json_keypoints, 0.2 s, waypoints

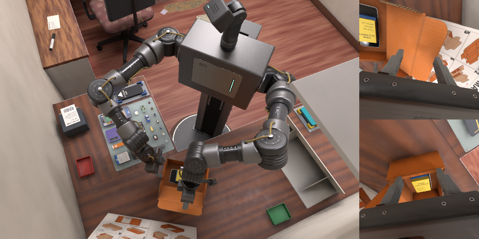R 505 -75 89, -10 36 -93, -96 -27 0, 71. L 613 98 231, 26 5 -96, 93 27 26, 64. Base. Camera 835 136 1352, -42 -18 -89, -44 90 3
{"right": {"points": [517.4, -118.0, 200.3, 548.6, -62.5, 89.0, 461.4, -86.9, 89.2]}, "left": {"points": [581.5, 91.8, 346.2, 651.7, 108.8, 241.6, 573.7, 86.3, 219.4]}, "base": [0.0, 0.0, 0.000]}

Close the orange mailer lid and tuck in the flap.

{"right": {"points": [517.3, -117.9, 199.5, 548.6, -62.8, 88.0, 461.3, -87.1, 88.3]}, "left": {"points": [605.5, 77.9, 335.9, 678.2, 97.7, 233.5, 600.7, 76.0, 208.9]}}
